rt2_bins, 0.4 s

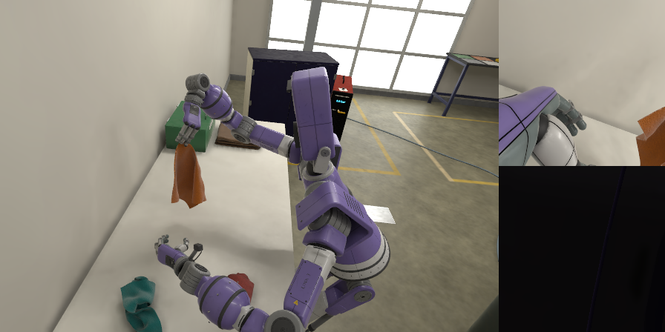R 556 -126 422, 38 19 -90, -36 93 4, 0, tips 16 37 125, 22 52 126, 2 48 125, -12 46 122. L 539 116 169, 0 -94 -34, -100 0 0, 50, tips 15 -14 124, 21 -79 125, 4 -80 125, -13 -80 122. Base. Camera 318 872 991, -1 -84 -54, -99 -5 9

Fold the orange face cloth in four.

0 119 126 128 127 128 162 255 128 128 128 128 128 128 128 128 128 128 128 128 119 126 130 128 128 128 121 128 128 128 128 128 128 128 128 128 128 128 128 128 128 128
